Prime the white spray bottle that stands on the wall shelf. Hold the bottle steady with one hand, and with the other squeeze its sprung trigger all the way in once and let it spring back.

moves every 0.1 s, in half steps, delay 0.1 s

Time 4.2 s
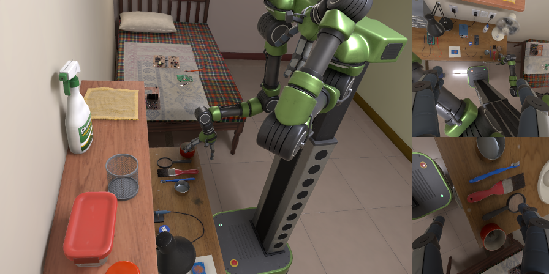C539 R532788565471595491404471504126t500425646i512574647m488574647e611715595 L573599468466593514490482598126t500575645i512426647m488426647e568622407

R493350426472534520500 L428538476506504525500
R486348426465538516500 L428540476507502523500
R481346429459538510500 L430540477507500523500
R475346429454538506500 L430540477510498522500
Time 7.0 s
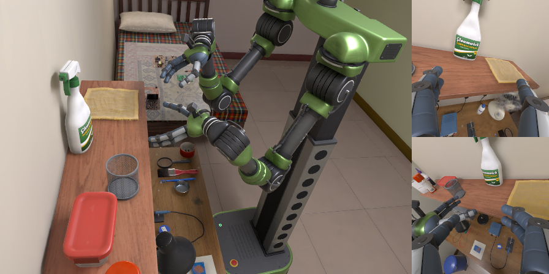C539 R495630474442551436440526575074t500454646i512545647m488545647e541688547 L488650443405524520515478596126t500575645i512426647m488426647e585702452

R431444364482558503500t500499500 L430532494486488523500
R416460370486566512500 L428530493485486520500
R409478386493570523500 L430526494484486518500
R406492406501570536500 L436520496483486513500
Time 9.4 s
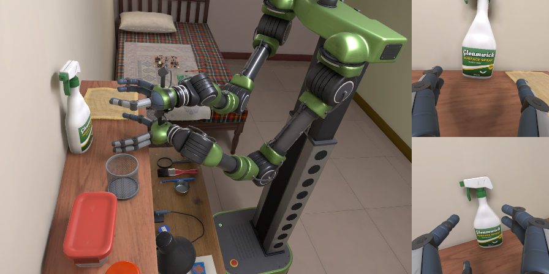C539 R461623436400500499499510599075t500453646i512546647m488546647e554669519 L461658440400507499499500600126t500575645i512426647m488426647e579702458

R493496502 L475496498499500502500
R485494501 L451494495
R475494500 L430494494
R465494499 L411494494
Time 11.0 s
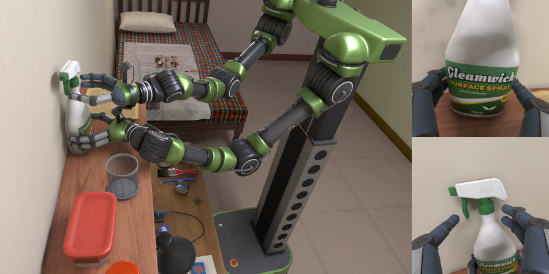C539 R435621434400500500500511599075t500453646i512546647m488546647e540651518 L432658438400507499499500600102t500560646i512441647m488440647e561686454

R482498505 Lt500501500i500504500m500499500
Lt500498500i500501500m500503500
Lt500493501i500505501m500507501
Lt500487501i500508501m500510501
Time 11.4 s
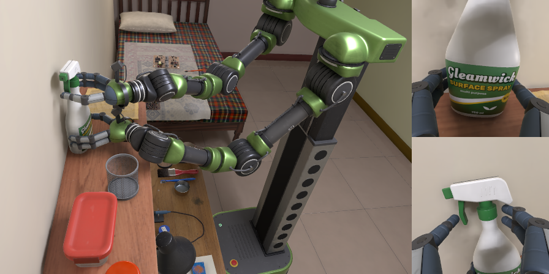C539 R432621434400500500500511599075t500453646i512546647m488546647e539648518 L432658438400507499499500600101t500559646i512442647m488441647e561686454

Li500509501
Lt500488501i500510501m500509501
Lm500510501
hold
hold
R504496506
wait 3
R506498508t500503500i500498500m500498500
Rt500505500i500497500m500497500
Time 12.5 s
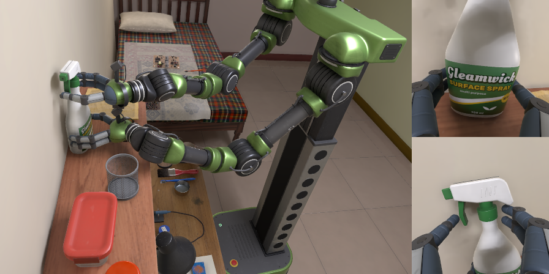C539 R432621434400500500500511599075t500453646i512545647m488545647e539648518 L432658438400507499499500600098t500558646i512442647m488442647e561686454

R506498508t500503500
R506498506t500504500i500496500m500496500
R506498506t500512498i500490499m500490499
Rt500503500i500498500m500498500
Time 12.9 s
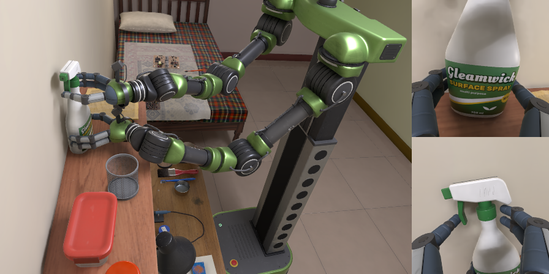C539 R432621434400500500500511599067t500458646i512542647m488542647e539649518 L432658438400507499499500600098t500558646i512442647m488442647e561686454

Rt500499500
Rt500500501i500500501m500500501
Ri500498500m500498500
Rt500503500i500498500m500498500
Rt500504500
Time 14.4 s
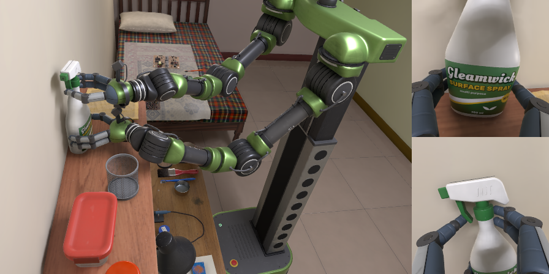C539 R432621435400500500500510599043t500469645i512529646m488529646e539650519 L432658438400507499499500600098t500558646i512443647m488442647e561687454

Rt500517495i500485496
Rt500519495i500484496m500483496
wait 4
R504494508
hold
hold
hold
R504494506t500509498i500492498m500492498
R505494504t500501500i500499500m500499500
R506494502t500499500i500501500m500501500
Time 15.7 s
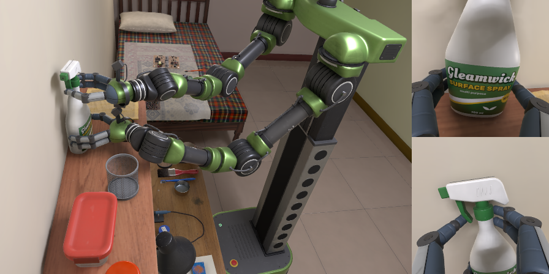C539 R432621436400500500500510599042t500469645i512529646m488529646e539651519 L432658437400507499499500600098t500558646i512443647m488442647e561687454

R504494501
R504494501t500501500i500500499m500500499
R504496501t500501500i500500499m500500499
Rt500494500i500509500m500508500
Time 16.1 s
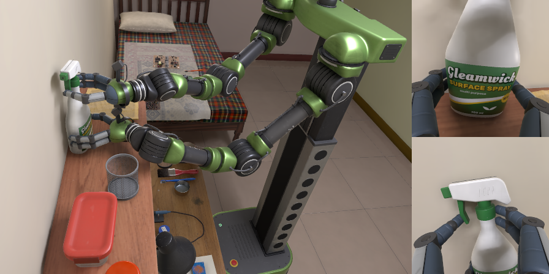C539 R432621435400500500500510599054t500462645i512534647m488534647e539650518 L432658438400507499499500600098t500558646i512443647m488442647e561686454

Rt500494500i500509500m500509500
Rt500495500i500508500
Rt500494500i500505500m500505500
R506500506t500497500i500502500m500502500
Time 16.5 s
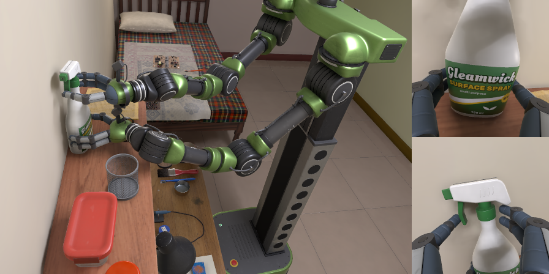C539 R433620435400500500500511599070t500456646i512543646m488543647e539649518 L432658438400507499499500600098t500558646i512443647m488442647e561686454

R511500506t500497500i500504500m500504500
R520498504t500490500i500512500m500512500
R528498505t500482500i500520500m500520500 Lt500491501i500507501m500507501
R537498504t500476500i500522501m500520501 Lt500497500i500502500m500502500
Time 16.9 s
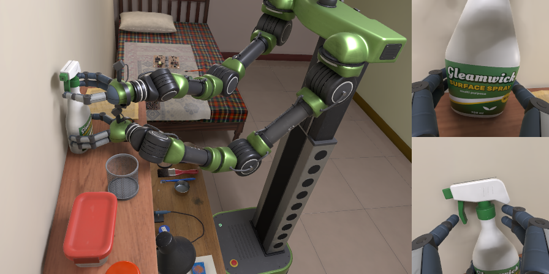C539 R434621435400500500500511599080t500450646i512548647m488548647e540650518 L432658438400507500500500600098t500558646i512443647m488442647e561686454

R545498504t500481500i500519500m500518500 Lt500501500i500499500m500499500
R551498506m500512499 Lt500502500i500498500m500498500
R557498506 Lt500503500i500497500m500497500
R561498505 Lt500504500i500496500m500496500
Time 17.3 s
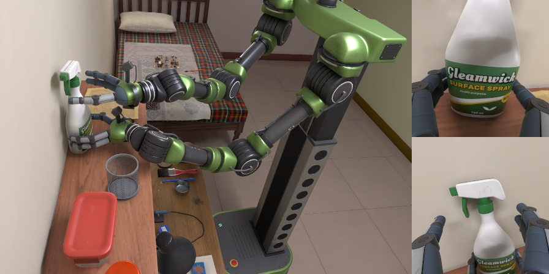C539 R441621435400500500500511599126t500425646i512573647m488573647e544657518 L432658438400507499499500600103t500560645i512441647m488440647e561686454

R564498504 Lt500512500i500489500m500488500
R563498506 Lt500511501i500488500m500488500
R565498507 Lt500510500i500491500
R563496506 L511496504i500496500
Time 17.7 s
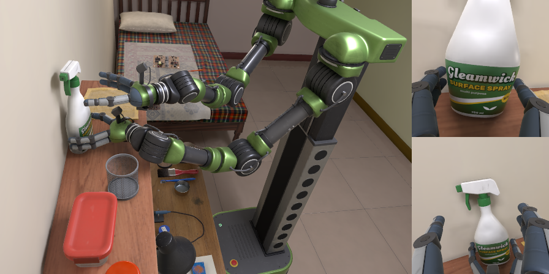C539 R450621435400500500500511599126t500425646i512574647m488574646e549663518 L432658438400507499499500600126t500572646i512428647m488427647e561686454

R561498505 L524496504
R558498504 L543496504
R554498503 L562494503
R547498503 L581492503
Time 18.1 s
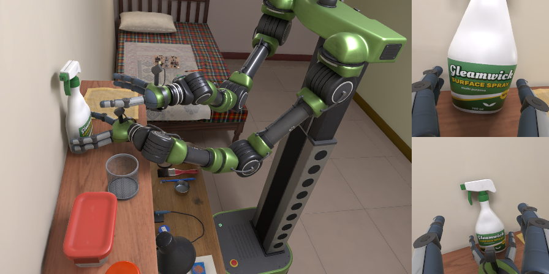C539 R459621435400500500500511599126t500425646i512574647m488574646e553667517 L436657438400507499499500600126t500575646i512426647m488426647e564690455

R541498503 L594492503
R530498506 L600492503
R522498505 L601492506
R513498504 L596492504
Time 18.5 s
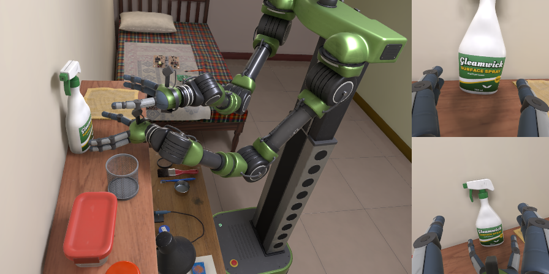C539 R465621435400500500500511599126t500425646i512574647m488574646e555669517 L448657438400507499499500600126t500575646i512426647m488426647e571695456

L587492505
L568494503
R503498505 L551494504
L530496504
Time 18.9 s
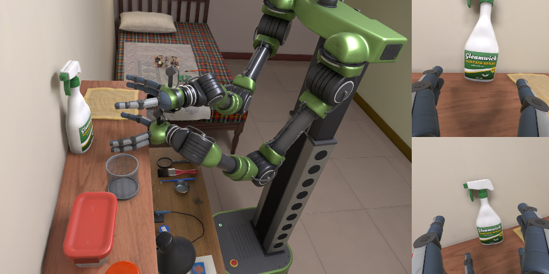C539 R466621435400500500500511599126t500425646i512574647m488574646e556669517 L462656438400507499499500600126t500575646i512426647m488426647e579701457

hold
hold
hold
hold
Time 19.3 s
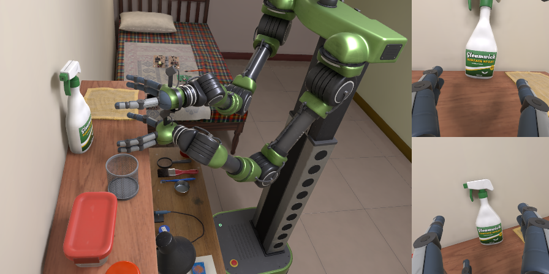C539 R466621435400500500500511599126t500425646i512574647m488574646e556669517 L465655438400507499499500600126t500575646i512426647m488426647e581702457

hold
hold
R502498501
hold
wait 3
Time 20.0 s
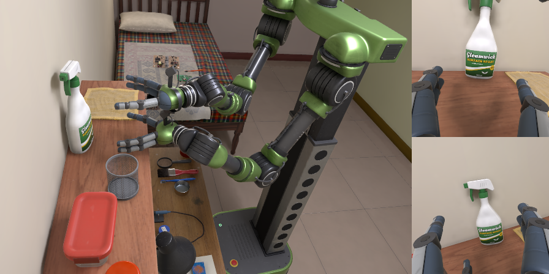C539 R466621434400500500500511599126t500425646i512574647m488574646e556669517 L465655438400507499499500600126t500575646i512426647m488426647e581702457

R503498505
hold
hold
hold
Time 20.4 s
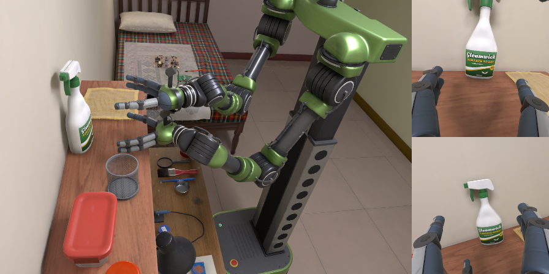C539 R466621434400500500500511599126t500425646i512574647m488574646e556669517 L465655438400507499499500600126t500575646i512426647m488426647e581702457

hold
hold
hold
hold
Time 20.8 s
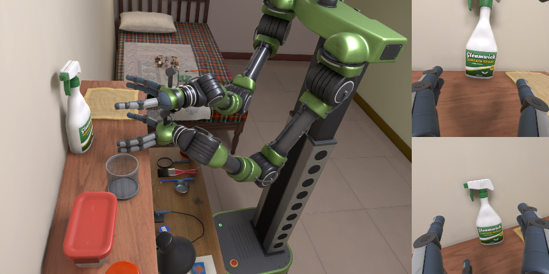C539 R466621434400500500500511599126t500425646i512574647m488574646e556669517 L465655438400507499499500600126t500575646i512426647m488426647e581702457

done
